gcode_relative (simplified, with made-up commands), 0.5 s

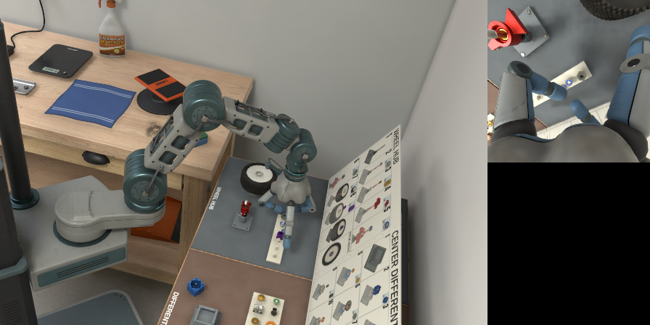R 582 -209 47, -1 0 -100, 86 -52 -1, 14, tips 0 -17 124, 121 0 140, 0 17 123, -122 0 140. Base. Camera -200 -1043 1143, 46 63 -63, 86 -50 12

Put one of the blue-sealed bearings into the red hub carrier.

G91 G1 X-0.1 Y0.2 Z-13.5 A0.0 B0.0 C0.0 S19.4
M100 (thumb) 0.0 -2.6 2.2
M100 (index) 2.1 0.0 -1.8
M100 (middle) 0.0 2.9 3.7
M100 (ring) -1.8 0.0 -0.8
